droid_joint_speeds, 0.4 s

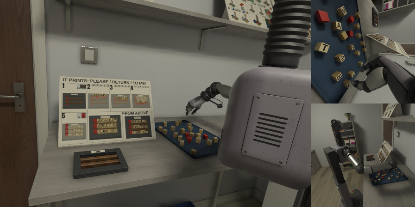R joints 140 111 51 76 -71 -69 -108, 388 -567 97, 43 -32 -84, 50 87 -7, 18, tips 13 18 104, 13 60 105, 5 37 63, -8 34 56. Torso joints 822. Base. Camera 74 439 379, 46 -86 -23, -86 -49 10

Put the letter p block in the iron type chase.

[-0.24, 0.69, 0.28, 0.70, 0.09, -0.34, -0.45, 0.78, 0.000, 0.000, 0.000, 0.000, 0.000, 0.000, 0.000, 0.000, 0.000, 0.000, 0.000, 0.000, -0.002, 0.000, 0.000, 0.000]
